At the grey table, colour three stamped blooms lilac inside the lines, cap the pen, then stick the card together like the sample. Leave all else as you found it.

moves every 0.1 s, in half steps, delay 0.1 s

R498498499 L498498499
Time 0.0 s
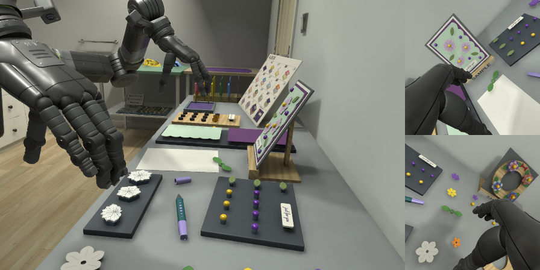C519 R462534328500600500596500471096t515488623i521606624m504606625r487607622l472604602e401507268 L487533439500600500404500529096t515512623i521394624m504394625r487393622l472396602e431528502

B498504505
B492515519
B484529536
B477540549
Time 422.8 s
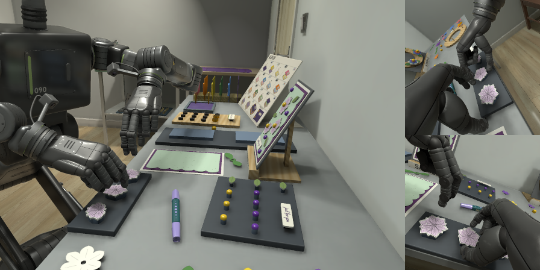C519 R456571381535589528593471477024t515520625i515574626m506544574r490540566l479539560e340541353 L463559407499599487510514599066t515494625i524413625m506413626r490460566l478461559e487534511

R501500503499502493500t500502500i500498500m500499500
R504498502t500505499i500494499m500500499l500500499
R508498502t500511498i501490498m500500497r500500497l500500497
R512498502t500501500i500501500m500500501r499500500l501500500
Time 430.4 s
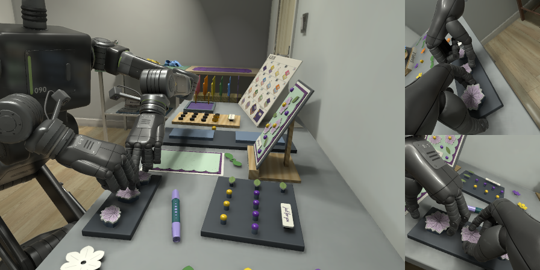C519 R461571380525592531597478488011t515528625i515566626m506543574r490540566l479539560e349539352 L466574399500600494513506599067t515494625i524413625m506411625r490460566l478461559e484539502

R497504496497496476500
R499504497498500478500i500503500 Lm501501501
R500504500499500484500
R504502502500500491500
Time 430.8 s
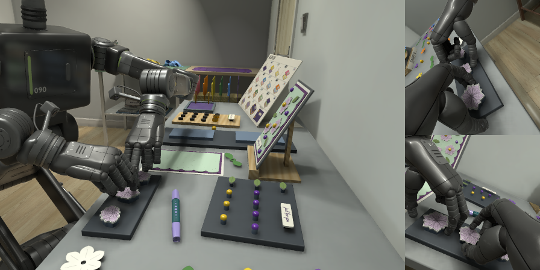C519 R461571379538587530592463490017t515524625i515569626m506543574r490540566l479539560e344542353 L466574399500600494513506599067t515494625i524413625m507411625r490460566l478461559e484539502

R506502501499500497500 Lm501502501
R508502502499500506500
R510500503502500514500
R510498503502500522500t499502500
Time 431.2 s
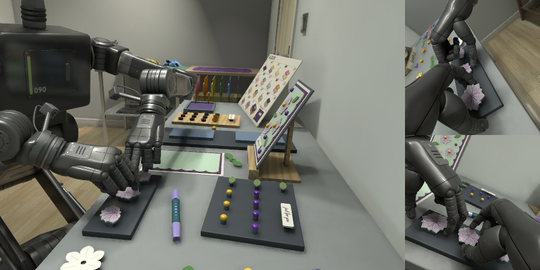C519 R462571378535589530594467490019t515522625i515569626m506543574r490540566l479539560e346541353 L466574399500600494513506599067t515494625i524413625m507411625r490460566l478461559e484539502

R508496502503500524500t499503499 Lm501502501
R506494501502500519500
Rt500505499 Lm500503502
hold
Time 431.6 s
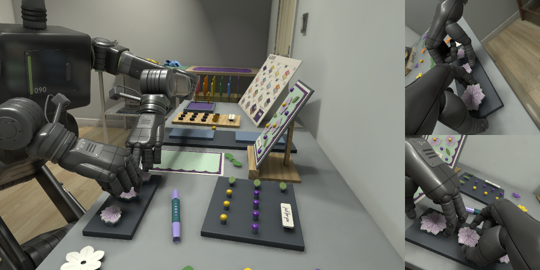C519 R463571378524592532597478489020t515521625i515569626m506543574r490540566l479539560e351540352 L466574399500600494513506599067t515494625i524413625m507412625r490460566l478461559e484539502

Rt500506499
Rt500506499 Lm500503501
R502496501501500503500t500507499
R504494502500500509500
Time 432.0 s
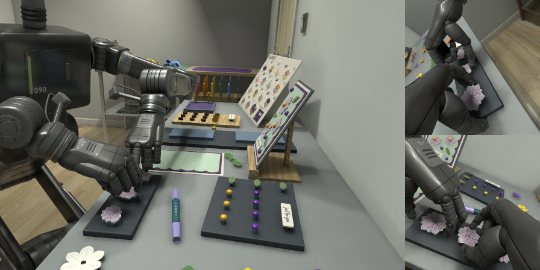C519 R463571378523592532597479489019t515522624i515569626m506543574r490540566l479539560e351540352 L466574399500600494513506599067t515494625i524413625m506412626r490460566l478461559e484539502

R506492501501500516500t500504500i500498500 Lm501502500
R508492502502500517500t500507499i501493499m500500499r500500499l500500499
R508494502503500515500t500509498i501491498m500500497r500500497l500500497
R504496502502500510500t501508498i501494498
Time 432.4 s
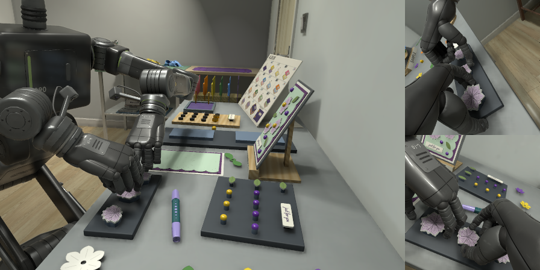C519 R464570378514593533599489489016t515523625i516564625m506543573r490540565l479539559e356538352 L466574399500600494513506599067t515494625i524413625m506412625r490460566l478461559e484539502

Rm500500497
R502498501499500502500t500507499m500500498r500501498l500500498
hold
Rt500508499i500498500m500500498l500501499
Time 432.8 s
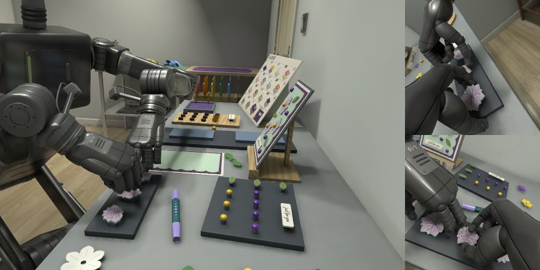C519 R464570378512594533599492489012t516526624i516561623m507543570r490540562l479539556e357538352 L466574399500600494513506599067t515494625i524413625m506412625r490460566l478461559e484539502

Rt500509498i500496499r500501498l500501499 Li500499500
Rt500511498i500495499m500501498
Rt500512497i501494499m500501498r500501498l500500499
R500498504497500492500t500512497i501495499l501500499 Lm502502501
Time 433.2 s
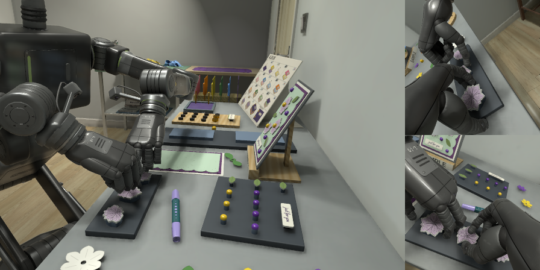C519 R464569378512594533599492489004t517531623i516556623m507544568r490541560l478540555e357538352 L466574399500600494513506599067t515494625i524413625m506413625r490460566l478461559e484539502

R499498506497498480500t500510497i501494498m500500498r500501498l501500498
R495494504497496471500t498492503i498510503m500500504r500499503l500499503
R494492503498498470500t498489504i498512504l500499503 Lm501502502
R495490504497500471500t498488503i498512503
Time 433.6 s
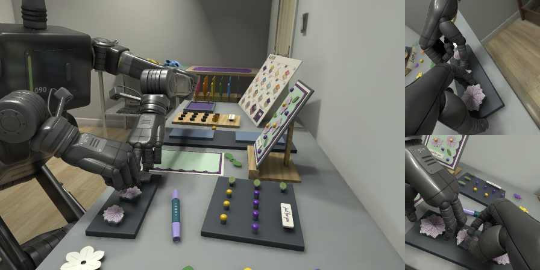C519 R464568379527591532596475491006t515531624i516561625m507544570r490541562l478539556e351540352 L466574399500600494513506599067t515494625i524412625m507413625r490460566l478461559e484539502

R498494504498500474500t499492502i499504501m499500502r500500502l500500502
R501496503498500481500m499500502r500500502
R502498501t500499500r500500502l500500502 Lm501501501
Rt500503500m500500502r500500502
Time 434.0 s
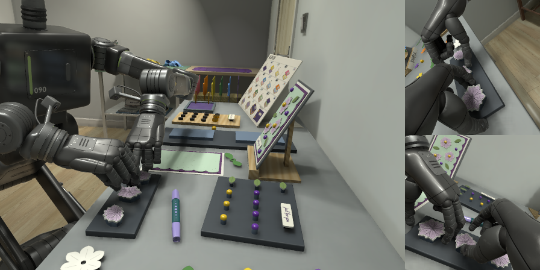C519 R464567379539587531592462491018t515522626i515565626m506544572r490541564l478539558e346542353 L466574399500600494513506599066t515494625i524412625m506414626r490460566l478461559e484539502

Rt500505499l501500501 Lm501500501
Rt500506499r500500501
Rt500506499m500500501
Rt499505499 Lm501499501
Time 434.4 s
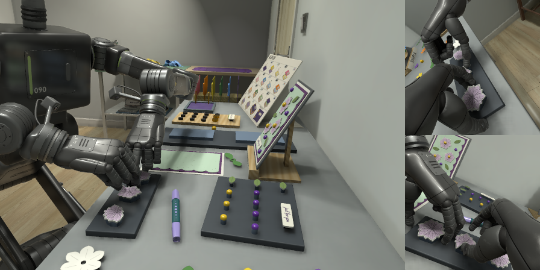C519 R464567379538587531592462491013t515526625i515565626m506544574r490541566l479539559e346542353 L466574399500600494513506599066t515494625i524412625m507414625r490460566l478461559e484539502

R501498503t499504499
R503498504500498500500
R503498504
R504500502
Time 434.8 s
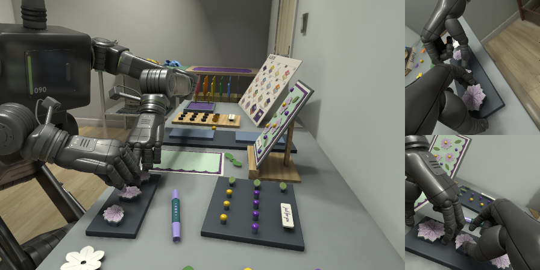C519 R464568379538587531592463492010t514529624i515565626m506544574r490541566l479539559e347542353 L466574399500600494513506599067t515494625i524412625m507413625r490460566l478461559e484539502

R504502502 Lm500499501
R504504502t500501500
R501506503 Lm500498501
R499506502
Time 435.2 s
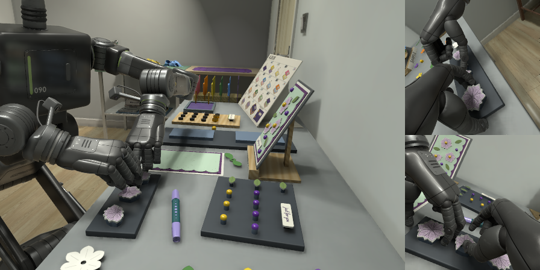C519 R465568379538587531592462492008t515532624i515565626m506544574r490541566l479539559e347542353 L466574399500600494513506599067t515494625i524412625m506413625r490460566l478461559e484539502

R499506502
R499506502t500497501
Rt500496501
hold
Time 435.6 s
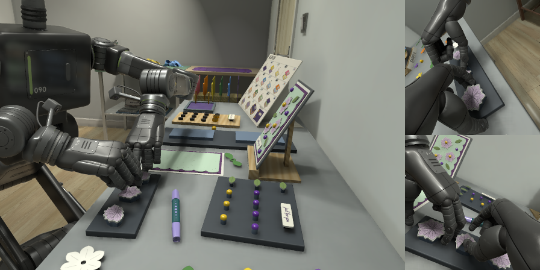C519 R465568379538587531592462492007t515532624i515565626m506544574r490541566l479539559e347542353 L466574399500600494513506599067t515494625i524412625m506413625r490460566l478461559e484539502

Rt500495501
Rt500494501 Lm501498501
R501502503500500509500t499494501
R505502503501500521500
